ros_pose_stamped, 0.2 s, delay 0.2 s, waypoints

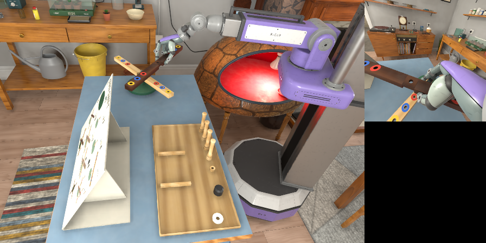R 715 215 194, 10 48 -87, 97 -22 -1, 26, tips 15 27 122, 24 68 123, 7 68 122, -8 29 64, -17 31 57. Camera 427 1177 730, 13 -73 -67, -97 -24 8
pose: {position: {x: 0.7153, y: 0.2153, z: 0.1942}, orientation: {x: -0.757, y: -0.603, z: -0.195, w: 0.160}}
gripper: {position: 0.0263}
thumb: {thumb_x: 0.0151, thumb_y: 0.0266, thumb_z: 0.1216}
index: {index_x: 0.0238, index_y: 0.0678, index_z: 0.1231}
middle: {middle_x: 0.0071, middle_y: 0.0681, middle_z: 0.1222}
ring: {ring_x: -0.0080, ring_y: 0.0289, ring_z: 0.0644}
little: {little_x: -0.0171, little_y: 0.0313, little_z: 0.0567}

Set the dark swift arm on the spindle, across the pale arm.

pose: {position: {x: 0.7897, y: 0.1589, z: 0.1617}, orientation: {x: -0.823, y: -0.510, z: -0.212, w: 0.133}}
gripper: {position: 0.0126}
thumb: {thumb_x: 0.0196, thumb_y: 0.0526, thumb_z: 0.1116}
index: {index_x: 0.0222, index_y: 0.0533, index_z: 0.1189}
middle: {middle_x: 0.0056, middle_y: 0.0558, middle_z: 0.1176}
ring: {ring_x: -0.0078, ring_y: 0.0292, ring_z: 0.0635}
little: {little_x: -0.0162, little_y: 0.0304, little_z: 0.0580}
